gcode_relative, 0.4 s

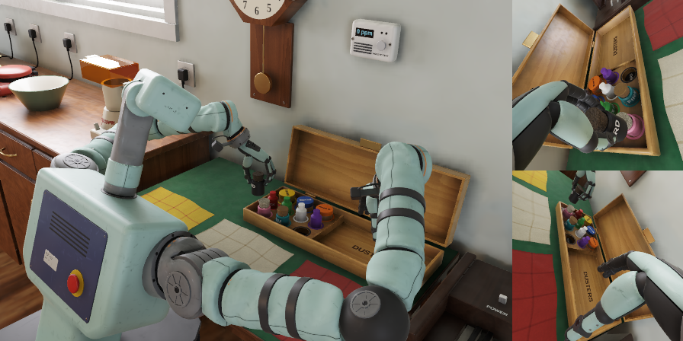R 481 -350 202, 0 0 -100, 70 72 0, 81, tips 13 -10 103, 18 89 104, 3 90 105. L 569 40 124, 0 0 -100, -59 81 0, 29, tips 13 -19 104, 18 -60 105, 3 -60 105. Base. Camera -282 -744 733, 66 61 -45, 68 -73 0

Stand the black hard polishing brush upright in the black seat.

T2 G91 G1 X4.4 Y-68.7 Z0.4 A0.1 B0.1 C-4.5 S14.3
